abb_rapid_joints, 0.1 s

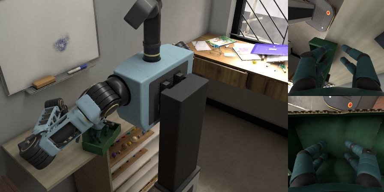R joints 36 7 -74 77 -145 83 138, 388 28 868, 4 1 -100, -31 95 0, 44, tips 19 -31 131, 19 30 131, -19 30 131, -19 -31 131. L joints 29 55 -51 114 -112 79 78, 381 187 975, -5 -26 -97, 84 51 -18, 24, tips 18 20 131, 19 -20 131, -19 -18 131, -19 20 131. Torso joints 871. Base. Camera -526 713 1865, 55 -63 -55, -76 -65 0
T_ROB_R: MoveAbsJ [36.3,6.6,-73.9,77.3,-145.1,82.7,137.6], vmax, fine, tool0;
T_ROB_R: g_MoveTo 44.0;
T_ROB_R: Set_thumb [18.6,-30.6,131.4];
T_ROB_R: Set_index [18.6,29.6,131.1];
T_ROB_R: Set_middle [-18.6,30.2,131.4];
T_ROB_R: Set_ring [-18.6,-30.7,130.8];
T_ROB_L: MoveAbsJ [28.5,55.4,-51.0,113.7,-112.0,78.8,77.9], vmax, fine, tool0;
T_ROB_L: g_MoveTo 23.8;
T_ROB_L: Set_thumb [18.3,19.9,131.3];
T_ROB_L: Set_index [18.6,-20.1,131.0];
T_ROB_L: Set_middle [-18.6,-17.5,130.5];
T_ROB_L: Set_ring [-18.6,19.8,131.1];
Set_torso [871.3];
Set_base [0.0,0.0,0.0];

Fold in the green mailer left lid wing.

T_ROB_R: MoveAbsJ [35.8,6.9,-74.3,76.7,-145.8,81.1,137.5], vmax, fine, tool0;
T_ROB_R: g_MoveTo 46.1;
T_ROB_R: Set_thumb [17.9,-29.1,131.7];
T_ROB_R: Set_index [18.6,33.6,132.1];
T_ROB_R: Set_ring [-18.6,-30.8,130.8];
T_ROB_L: MoveAbsJ [23.1,59.0,-49.2,120.2,-116.0,72.8,92.3], vmax, fine, tool0;
T_ROB_L: Set_index [18.6,-20.4,131.1];
T_ROB_L: Set_middle [-18.6,-20.5,131.2];
T_ROB_L: Set_ring [-18.6,20.0,131.6];
Set_base [-0.1,0.0,0.0];
